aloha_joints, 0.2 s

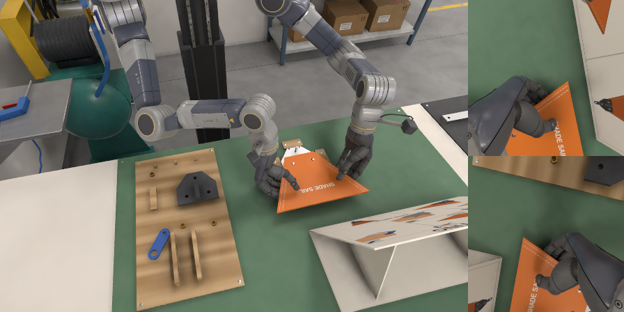R joints -12 50 -44 72 28 -91 169, 537 126 36, 44 68 -59, -14 -60 -79, 30, tips 15 24 124, 21 69 125, 4 69 125, -12 70 122, -28 72 109. L joints 62 53 -68 90 55 -90 129, 536 281 39, 43 -66 -61, 13 -63 77, 30, tips 15 -24 125, 21 -69 125, 4 -69 125, -12 -70 122, -27 -72 109. Torso joints 626. Base. Camera 909 -79 699, -61 11 -78, 22 98 -3
[1.073, 0.921, -1.180, 1.571, 0.963, -1.576, 2.248, 0.31, 0.015, -0.024, 0.125, 0.021, -0.069, 0.125, 0.004, -0.069, 0.125, -0.012, -0.070, 0.122, -0.027, -0.072, 0.109, -0.205, 0.881, -0.776, 1.252, 0.481, -1.595, 2.957, 0.31, 0.015, 0.024, 0.124, 0.021, 0.069, 0.125, 0.004, 0.069, 0.125, -0.012, 0.070, 0.122, -0.028, 0.072, 0.109, 0.626, 0.000, 0.000, 0.000]

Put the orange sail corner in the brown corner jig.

[1.061, 0.925, -1.176, 1.541, 0.961, -1.563, 2.234, 0.31, 0.015, -0.024, 0.125, 0.021, -0.068, 0.125, 0.004, -0.069, 0.126, -0.012, -0.070, 0.122, -0.027, -0.072, 0.109, -0.198, 0.878, -0.773, 1.236, 0.481, -1.579, 2.941, 0.31, 0.014, 0.025, 0.124, 0.021, 0.069, 0.126, 0.004, 0.069, 0.125, -0.012, 0.070, 0.122, -0.028, 0.072, 0.109, 0.626, 0.000, 0.000, 0.000]
